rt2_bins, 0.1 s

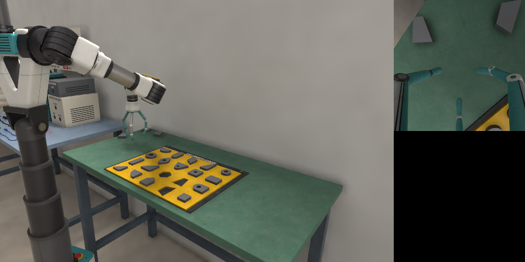R 545 -129 53, -1 0 -100, -15 -99 0, 93, tips 0 -54 199, 45 26 199, -46 26 199. Base. Camera -748 -984 572, 89 33 -31, 34 -94 0

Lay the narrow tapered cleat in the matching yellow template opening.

0 138 147 127 129 128 130 119 128 128 128 128 128 128 128 128 128 128 128 128
